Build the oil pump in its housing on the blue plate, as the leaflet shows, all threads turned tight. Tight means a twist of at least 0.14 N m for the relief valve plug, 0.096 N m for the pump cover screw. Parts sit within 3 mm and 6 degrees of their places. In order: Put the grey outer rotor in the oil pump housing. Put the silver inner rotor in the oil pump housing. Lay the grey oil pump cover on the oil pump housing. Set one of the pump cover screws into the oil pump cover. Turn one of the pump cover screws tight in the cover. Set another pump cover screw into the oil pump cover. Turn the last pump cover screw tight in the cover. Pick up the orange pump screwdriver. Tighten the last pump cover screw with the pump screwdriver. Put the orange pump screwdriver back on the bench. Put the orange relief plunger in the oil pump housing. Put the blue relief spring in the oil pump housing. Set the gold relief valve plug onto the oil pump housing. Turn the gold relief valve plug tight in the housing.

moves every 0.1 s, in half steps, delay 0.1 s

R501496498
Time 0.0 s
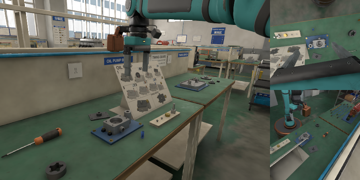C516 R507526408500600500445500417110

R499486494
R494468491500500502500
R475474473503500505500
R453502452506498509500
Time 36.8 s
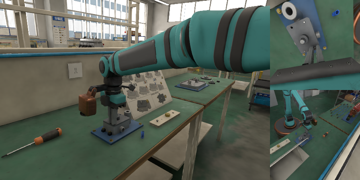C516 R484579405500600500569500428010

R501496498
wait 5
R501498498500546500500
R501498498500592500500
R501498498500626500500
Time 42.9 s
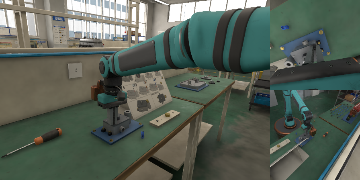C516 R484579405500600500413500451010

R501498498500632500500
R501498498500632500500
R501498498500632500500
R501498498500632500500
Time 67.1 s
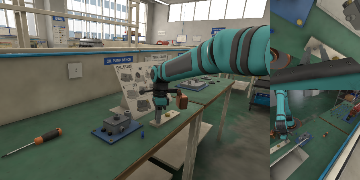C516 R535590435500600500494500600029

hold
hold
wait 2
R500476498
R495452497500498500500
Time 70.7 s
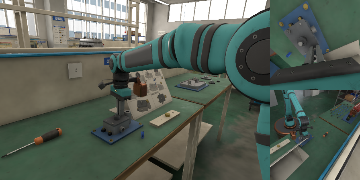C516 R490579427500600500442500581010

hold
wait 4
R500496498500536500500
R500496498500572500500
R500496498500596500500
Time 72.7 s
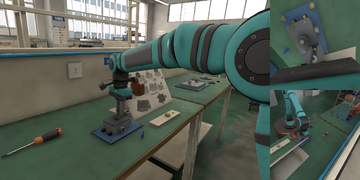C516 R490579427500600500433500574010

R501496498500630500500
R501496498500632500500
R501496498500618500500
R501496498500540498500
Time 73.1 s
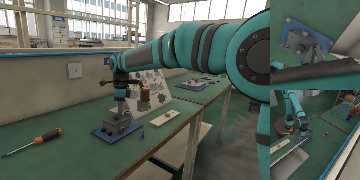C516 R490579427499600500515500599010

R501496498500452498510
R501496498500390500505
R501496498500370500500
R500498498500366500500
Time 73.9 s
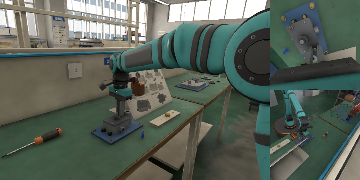C516 R490579427500600500439500579010

R501496498500630500500
R501496498500632500500
R501496498500616500500
R501496498500540500500
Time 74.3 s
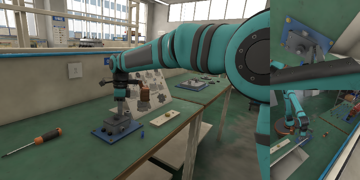C516 R490579427500600500515500599010

R501496498500452500510
R501496498500390500505
R501496498500370500500
R500498498500368500500
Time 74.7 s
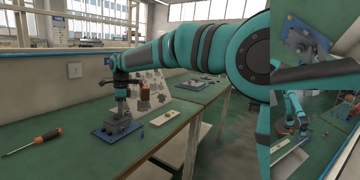C516 R490579427500600500479500598015

R500498498500382500500
R499498496500460500500
R501496496502548500485
R501496496502612500500
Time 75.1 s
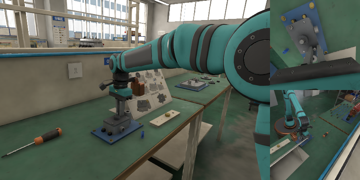C516 R490579427500600499433501574010

R501496498500630500500
R501496498500634500500
R501496498500618500500
R501496498500540500500
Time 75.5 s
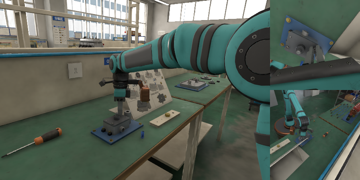C516 R490579427500600500507500600010

R501496498500450500510
R501496498500388500505
R501496498500370500500
R500496498500368500500
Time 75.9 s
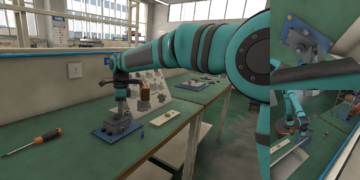C516 R490579427500600500479500598015

R499498496500384500500
R499496496500460500500
R501496496500548500485
R501496498502610500500
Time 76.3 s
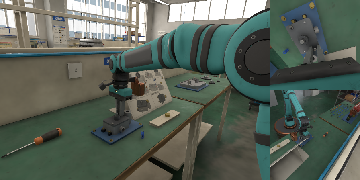C516 R490579427500600500439500579010

R501496498502630500500
R501496498500634500500
R501496498500618500500
R501496498500540500500
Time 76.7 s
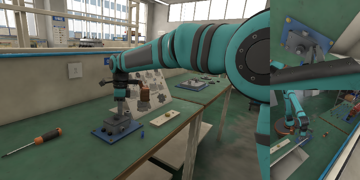C516 R490579427500600500507500600010

R501496498500450500510
R501496498500390500505
R501496498500370500500
R500498498500368500500
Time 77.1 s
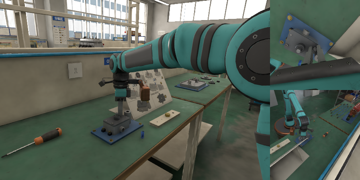C516 R490579427500600500479500598015

R500498498500382500500
R499498496500460500500
R501496496502548500485
R501496496502612500500
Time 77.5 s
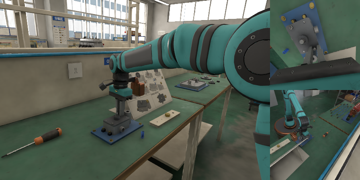C516 R490579427500600500439500579010

R501496498500630500500
R501496498500632500500
R501496498500616500500
R501496498500540500500
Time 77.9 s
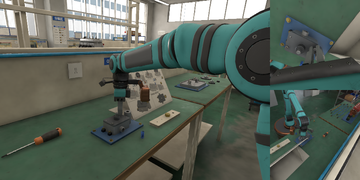C516 R490579427500600500506500600010

R501496498500452500510
R501496498500390500505
R500496498500370500500
R500496498500368500500
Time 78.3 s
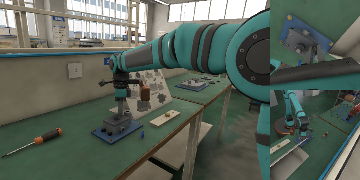C516 R490579427500600500469500595015

R499498496500384500500
R501496496500460500500
R501496496500548500485
R501496498500610500500
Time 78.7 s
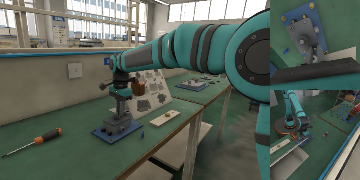C516 R490579427500600500439500579010

R501496498500630500500
R501496498500634500500
R501496498500626500500
R501496498500586500500
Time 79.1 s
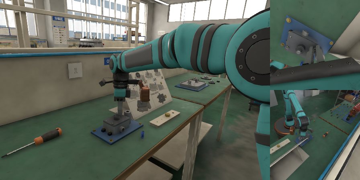C516 R490579427499600500517500599010

hold
R501496498500510498500
hold
hold
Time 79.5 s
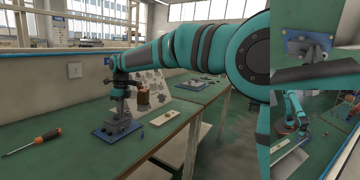C516 R490579427500600500534500594010

R501496498500454500510
R501496498500406500505
R501496498500374500500
R499498496500368500500
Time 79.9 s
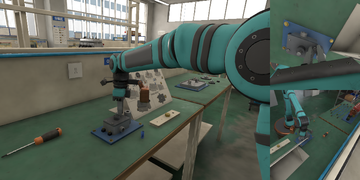C516 R490579428500600500489500599015

R499498496500368500500
R499498496502384500500
R501496498502462500500
R501496498500550502485
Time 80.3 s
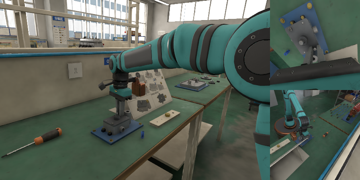C516 R490579427500600500430500571015

R501496498500610502500
R501498498500630500500
R501498498500632500500
R501498498500618500500
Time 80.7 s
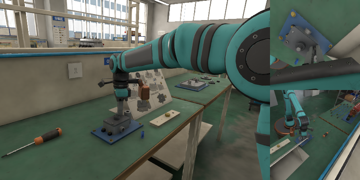C516 R490579427500600500497500600010

R501498498500540500500
R501496498500450498510
R501496498500388498505
R500498498500370500500
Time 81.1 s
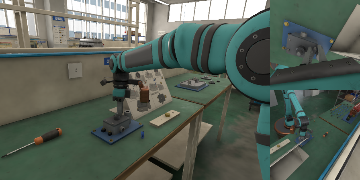C516 R490579427500600500499500600020

R499498496500368500500
R501498496500384500500
R501496496500460500500
R501496498500550500485
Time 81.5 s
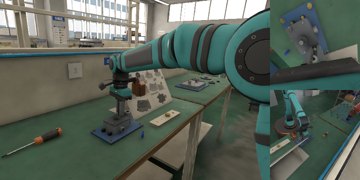C516 R490579427500600500430500571015

R500496498502610500500
R501496498502630500500
R501496498500632500500
R501496498500618500500
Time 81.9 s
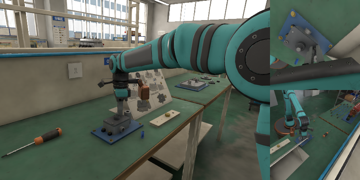C516 R490579427500600500486500599010

R501496498500540500500
R501496498500450500510
R501496498500390500505
R501496498500370500500
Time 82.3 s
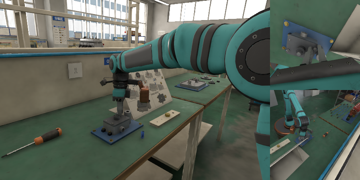C516 R490579427500600500499500600020

R500498498500368500500
R500498498500382500500
R499496496500460500500
R501496496502550500485
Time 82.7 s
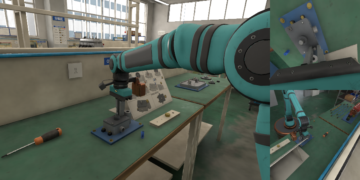C516 R490579428500600499430500571015

R501496496502612500500
R501496498500630500500
R501496498500632500500
R501496498500618500500
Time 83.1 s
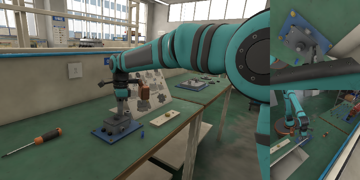C516 R490579427500600500486500599010

R501496498500540500500
R501496498500450500510
R501496498500390500505
R500496498500370500500
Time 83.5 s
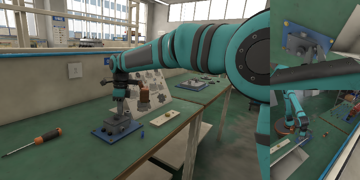C516 R490579427500600500499500600019

R500498498500368500500
R499498496500382500500
R501496496500462500500
R501496496500550500485
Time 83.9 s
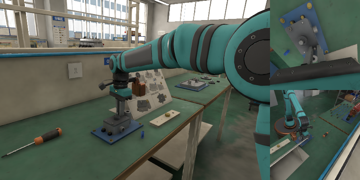C516 R490579427500600499430500571015

R501496498502610500500
R501496498502630500500
R501496498500632500500
R501496498500618500500
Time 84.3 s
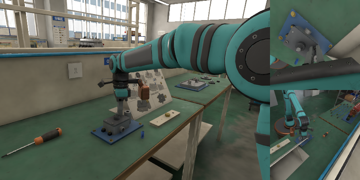C516 R490579427500600500486500599010

R501496498500540500500
R501496498500450500510
R501496498500390500505
R501496498500370500500
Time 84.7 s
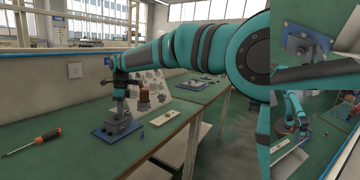C516 R490579427500600500489500599014

R500498498500368500500
R500498498500382500500
R499498496500460500500
R501496496502548500485
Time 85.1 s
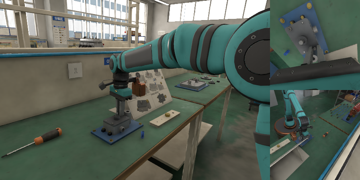C516 R490579428500600499430500571015

R501496496502610500500
R501496498500630500500
R501496498500634500500
R501496498500618500500
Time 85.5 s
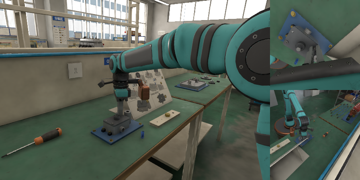C516 R490579427500600500486500599010

R501496498500540500500
R501496498500450500510
R501496498500390500505
R500496498500370500500
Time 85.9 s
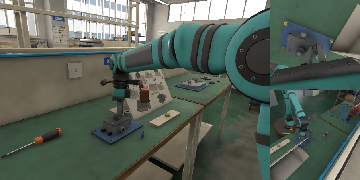C516 R490579427500600500489500599015

R500496498500368500500
R499496496500384500500
R501496496500462500500
R501498496500548500485
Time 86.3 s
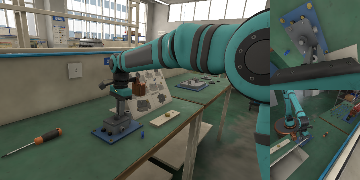C516 R490579427500600500430500571015

R501498498502610500500
R501498498500630500500
R501498498500634500500
R501498498500618500500
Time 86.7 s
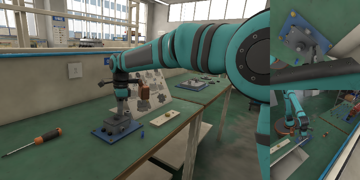C516 R490579427500600500486500599010

R501498498500538500500
R501498498500450500510
R501498498500390498505
R501498498500370498500
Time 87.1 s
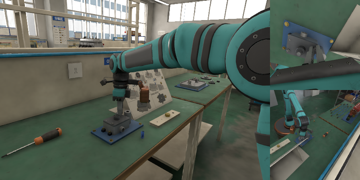C516 R490579427500600500490500599015

R500496498500366500500
R499496496500374500500
R501496496500414500500
hold
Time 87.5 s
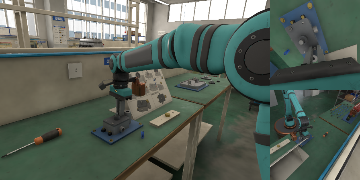C516 R490579427500600500427500569015

hold
hold
hold
R500496498502534501485
R500496498502570501500
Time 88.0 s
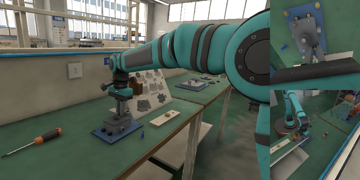C516 R490579427500600500421500562015

R501496498500594500500
R501496498500598500500
R501496498500598500500
R501496498500598500500
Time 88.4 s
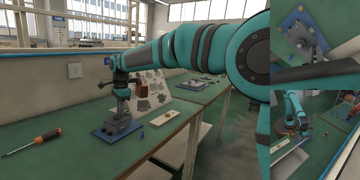C516 R490579427500600500467500595010

R501496498498600500500
R501496498498586500500
R501496498500518500500
R501496498500440500510
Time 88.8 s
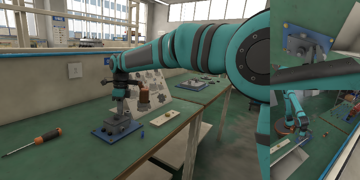C516 R490579427499600500524500597010

R501496498500386500505
R501496498500370498500
R500498498502366500500
R499498496502382500500
